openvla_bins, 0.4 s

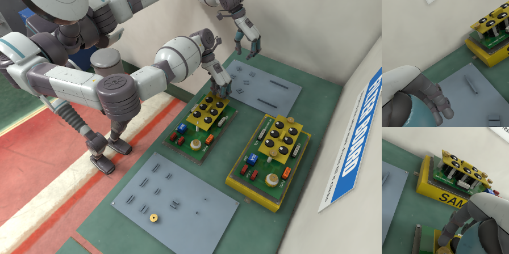R 129 -152 1134, 0 61 79, 60 63 -49, 11, tips 13 37 152, 32 83 155, 9 55 88. L 256 -352 1178, -1 59 80, -84 -44 32, 29, tips 22 -33 153, 34 -82 155, 9 -83 154. Base. Camera 1721, 2 -58 -81

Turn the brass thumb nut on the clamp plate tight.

128 128 128 128 128 128 0 133 140 127 127 116 126 128 128 128 128 128 128 128 128 128 63 128 128 128 128 128 128 128 128 128 128 128 128
